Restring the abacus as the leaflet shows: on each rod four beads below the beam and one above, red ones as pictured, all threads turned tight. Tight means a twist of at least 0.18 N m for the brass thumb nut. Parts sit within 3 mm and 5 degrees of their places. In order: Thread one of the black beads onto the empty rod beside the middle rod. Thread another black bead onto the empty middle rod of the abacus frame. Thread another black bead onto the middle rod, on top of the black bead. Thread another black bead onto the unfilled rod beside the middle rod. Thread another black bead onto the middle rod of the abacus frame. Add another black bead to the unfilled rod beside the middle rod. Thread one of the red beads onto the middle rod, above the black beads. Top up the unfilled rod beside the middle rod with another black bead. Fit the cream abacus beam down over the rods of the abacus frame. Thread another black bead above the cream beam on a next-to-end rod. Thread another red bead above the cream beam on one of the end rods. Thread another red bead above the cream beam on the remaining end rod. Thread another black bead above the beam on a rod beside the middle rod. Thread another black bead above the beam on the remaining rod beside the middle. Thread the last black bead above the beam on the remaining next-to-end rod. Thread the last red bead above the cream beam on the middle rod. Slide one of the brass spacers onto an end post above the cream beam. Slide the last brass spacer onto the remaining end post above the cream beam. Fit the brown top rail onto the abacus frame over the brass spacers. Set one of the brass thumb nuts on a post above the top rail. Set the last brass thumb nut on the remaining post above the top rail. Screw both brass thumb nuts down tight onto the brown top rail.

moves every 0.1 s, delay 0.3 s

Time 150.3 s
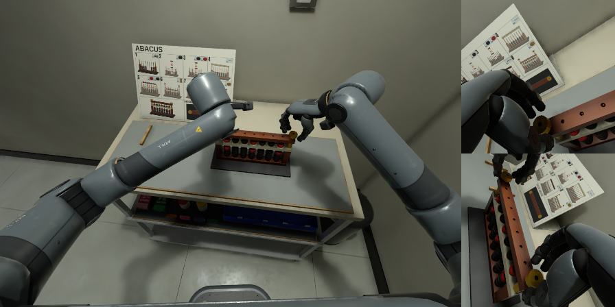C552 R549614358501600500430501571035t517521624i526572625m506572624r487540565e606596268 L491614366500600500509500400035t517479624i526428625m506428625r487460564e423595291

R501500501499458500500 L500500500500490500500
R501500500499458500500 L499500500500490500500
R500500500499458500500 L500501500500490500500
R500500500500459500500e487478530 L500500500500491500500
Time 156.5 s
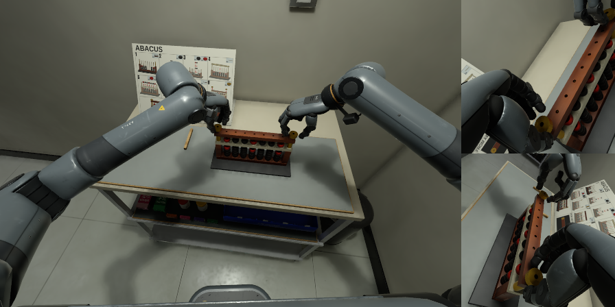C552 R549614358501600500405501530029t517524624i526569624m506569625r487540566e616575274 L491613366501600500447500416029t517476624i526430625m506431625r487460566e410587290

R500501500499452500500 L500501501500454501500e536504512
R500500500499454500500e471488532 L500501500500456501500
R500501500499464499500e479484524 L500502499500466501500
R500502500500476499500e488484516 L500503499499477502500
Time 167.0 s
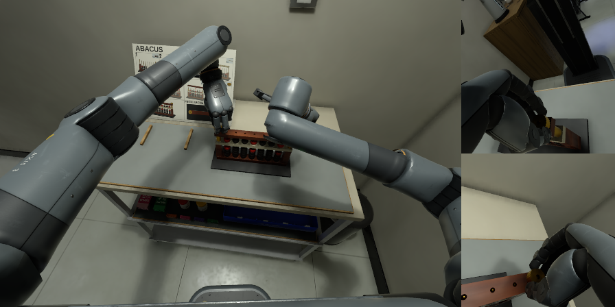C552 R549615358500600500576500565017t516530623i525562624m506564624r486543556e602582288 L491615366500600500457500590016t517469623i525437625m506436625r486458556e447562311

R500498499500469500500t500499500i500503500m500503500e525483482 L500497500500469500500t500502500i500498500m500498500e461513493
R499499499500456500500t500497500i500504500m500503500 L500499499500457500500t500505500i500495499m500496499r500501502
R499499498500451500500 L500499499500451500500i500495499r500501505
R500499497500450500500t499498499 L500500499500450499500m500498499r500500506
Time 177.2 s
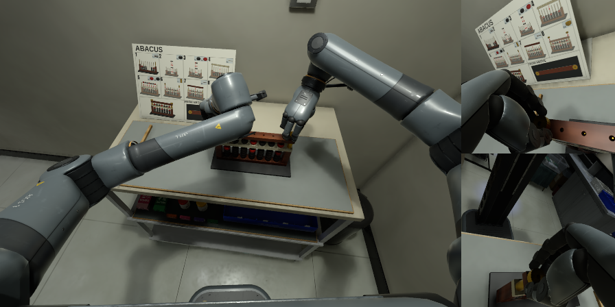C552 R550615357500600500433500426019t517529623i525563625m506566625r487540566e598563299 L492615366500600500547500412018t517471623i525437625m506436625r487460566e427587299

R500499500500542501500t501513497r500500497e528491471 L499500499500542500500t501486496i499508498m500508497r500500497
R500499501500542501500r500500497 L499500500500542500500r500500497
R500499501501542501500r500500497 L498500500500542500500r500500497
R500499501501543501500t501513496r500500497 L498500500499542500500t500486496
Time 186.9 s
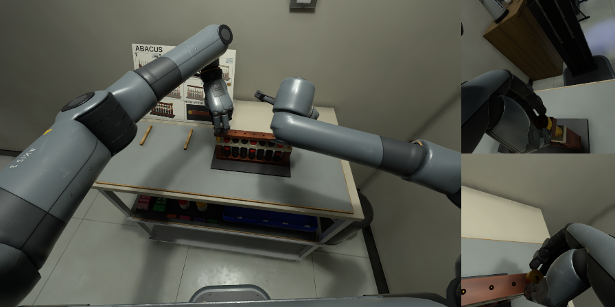C552 R549615358500600500567500574022t517526624i525564625m506565625r486543556e606573289 L491614366500600500452500588021t517471623i525434625m506433625r486457556e446560311

R500500498500453500500t500500499i500503500r500499505 L500500499500452499500t500501500i500499500r500501504
R500500498500454500500t500501501r500497506 L500500499500453499500t500502500i500498500r500503506e454507478
R500499498500454501500r500498507 L500500499500454499500m500499500r500503507
R501500499499454501500t500500501r500498506 L500500499501455499500r500501506
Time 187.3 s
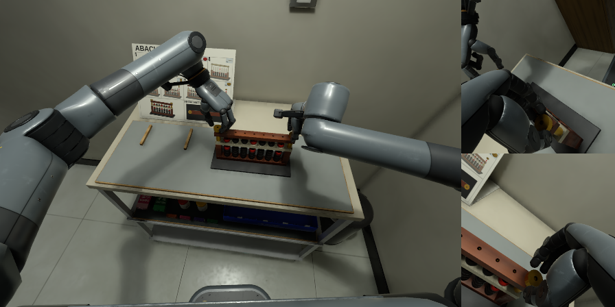C552 R549614358501600500507500600028t517523623i525568625m506569625r486543557e617564278 L491614366499600500408499540025t517473623i525433624m506431625r486457556e424565307

R502500500500456501500 L501501499501457499500r500500505
R502500500500458501500 L501501499501457499500
R502500500500458500500r500500501 L501500499501456499500t500501501
R501499500500455500500 L502500500501455499500
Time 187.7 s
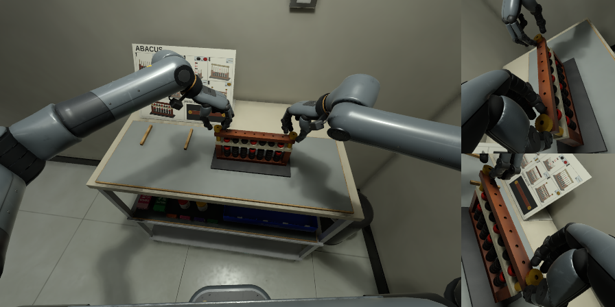C552 R549615358501600499442501582029t517524624i526569625m506570625r487540565e622555271 L491614366499600500404499473028t517475623i526431624m506430625r487460564e407567298

R500499500499453500500 L502500500500454499500
R499499500499452501500 L502501500500453500500
R499500500499453500500e476513533 L501501501501453500500
R500500500499453500500 L501501501501453500500e528512513
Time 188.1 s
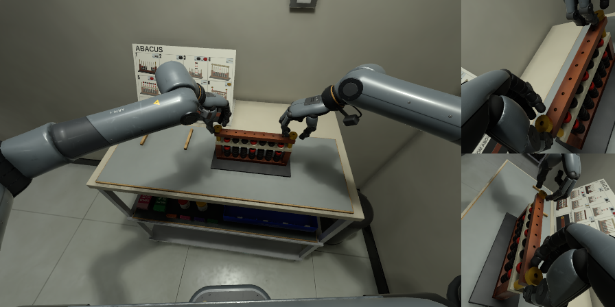C552 R550614358501600501405501530029t517524624i526569625m506570625r487540567e620554276 L491614365500600499440500420029t517476624i526431624m506430625r487460566e402570294

R500500499499453499500 L500501501500453501500
R499501499499453499500 L500500501500453501500
R500502500499458499500 L501501500500458501500
R500502501499469499500 L501502500500470501500
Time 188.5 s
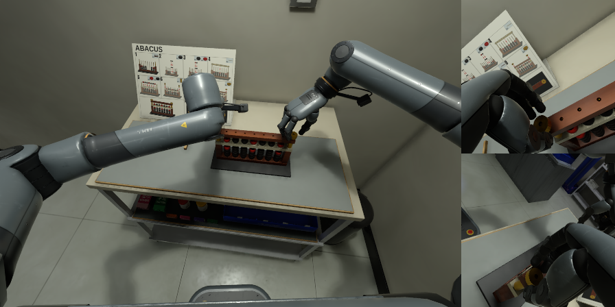C552 R550614358500600501408500461029t517524624i526569625m506570625r487540567e610559289 L492614365501600500506500400029t517476624i526431624m506430625r487460566e410577297

R500502500499481499500 L500502500500481502500e519501506
R500501499500492499500
L500500499500498501500
hold
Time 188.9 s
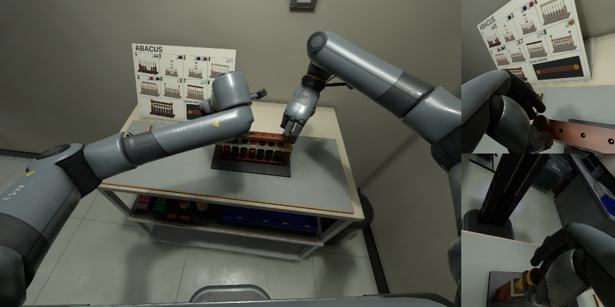C552 R550615358499600500441500419029t517524624i526569625m506570625r487540567e598562300 L492615366501600500556499417029t517476624i526431624m506430625r487460566e425581301

hold
Rt500506500i499495500m500495500 L500500500500501500500t500494500i500504500m500505500
R499500500500501500500
Ri499494500m500494500 L500500500500501500500t500494500i500504500m500505500
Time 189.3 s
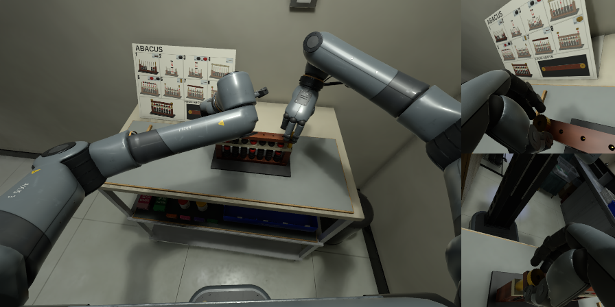C552 R550615358500600500444500417029t517524624i526569625m506570625r487540567e597562301 L492615366500600500560500420029t517476624i526431624m506430625r487460566e427580303

R500500499500502500500i499494500m500494500 L500500499500502500500t500494500i500504501m500505500
R500500500500504500500i500499500m500499500 L500500499500504500500t500499499i500504500m500500499
R500500500500506500500t501508498i500497499m500497498r500500499 L500500500500506500500t500497499i500501500m500502499
R500500500500511500500t501514496i500495498m500495497r500500497e507497496 L500500500500511500500t501492498i500503499m500505498r500500499
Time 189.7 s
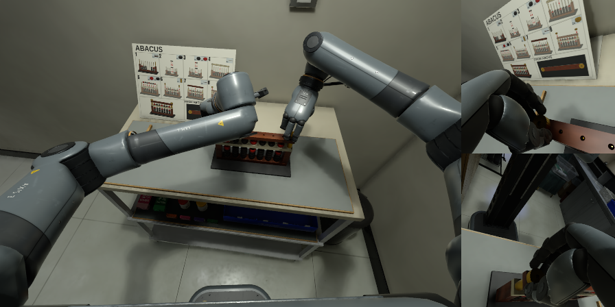C552 R550615358500600500443500418020t517528624i525564625m506565625r487540567e597562301 L492615366500600500559500419020t517471624i525435624m506434625r487460566e427580302

R500500500500518500500t502515496i499493498m500493497 L500500499500518500500t501487496i500504498m500507498r500500497
R500500499500528501500t501511497i500495498m500494498r500500497 L500500499500528500500i500505498
R499500499500537501500r500500497 L499500500500537500500t500488497r500500497
R499500499500541501500t502512497i500494498r500500497e528494473 L499499500500541500500t500487497m500507498r500500497e466488488
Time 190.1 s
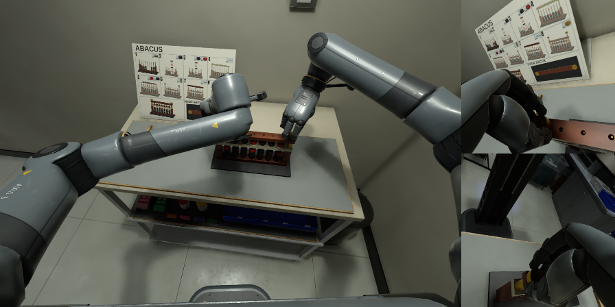C552 R550615358501600500432500426018t516530624i525564625m506565625r487540565e599561299 L492615366500600500547500412018t517470624i525436625m506435625r487460566e424580302

R499500500500541501500t502513496m500493497r500500497 L499499500500541500500t500486496i500505499m500508497r500500497
R499500500500541501500t502515496i499493498r500500497 L499499500499542500500t501484495i500506498r500500497
R499499500501542501500t502516495m500492497 L499500500499542500500m500509497r500500497
R499499500501542501500r500501498 L499500500500542499500
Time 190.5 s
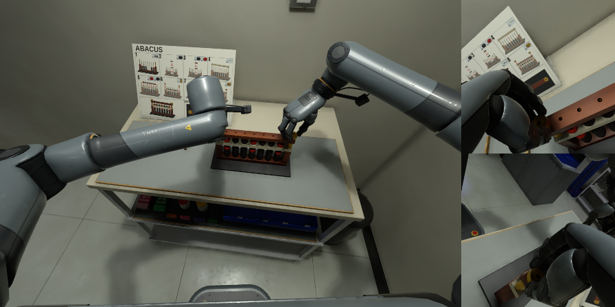C552 R550615357500600500404500473018t516530624i525563624m506564625r487540561e609560291 L492615365499600500495500400017t517469624i525437624m506435625r487460562e412577298

R499500501500541501500i499492498 L499499501500541499500r500499498
R499500501500541501500 L499499501500541500500
R499500501500539501500r500501499 L499499501499540500500
R499499501500540501500 L499499501499540500500t500484495r500499499
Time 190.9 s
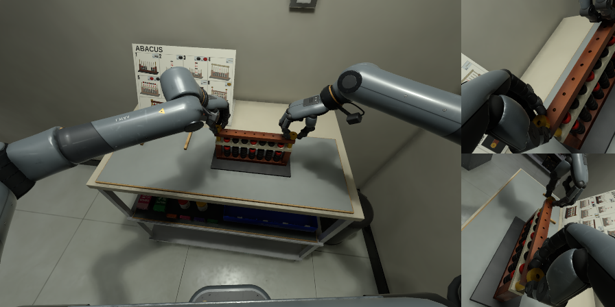C552 R549616357501600500406501535017t517530623i525564624m506564625r487541558e619556278 L491615365499600500437500423016t517469624i525437624m506435625r487460559e403571294

R499499501500541500500 L500499501499541500500
R499500501501541500500 L500499501499542500500
R499500501501542500500e495516508 L500499501499542500500
R499500502501543501500 L500499501499542500500
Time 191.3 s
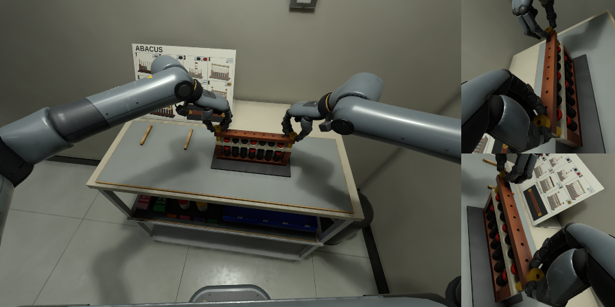C552 R549616357500600499436501577017t517530623i525564625m506564625r487542557e622553272 L491615365499600500406499465016t517469624i525436624m506435625r487459557e404566297

R500500502500542500500 L500499501499542500500
R500500502500541500500 L501499501499542500500
R500500502500542500500 L501499501499542501500
R501500502500543500500e474519529 L501499501500542501500
